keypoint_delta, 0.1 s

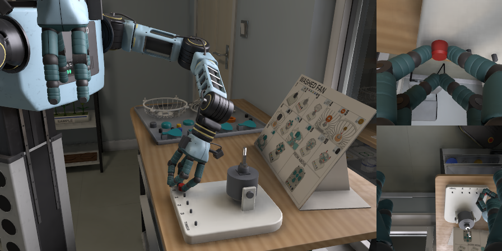R -176 111 486, 0 100 0, -25 0 97, 112, tips 19 -66 131, 19 66 131, -19 66 131, -19 -66 131. L -23 433 745, -45 86 -23, 47 0 -88, 11, tips 18 14 129, 19 -14 130, -19 -4 130, -19 5 130. Base. Camera 483, 0 34 94, 100 -1 0

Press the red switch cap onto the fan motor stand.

R501500500500500499500501499i500500500 L500502501495501510506501490t500474485i500539473m500537468r500463469 B500500500
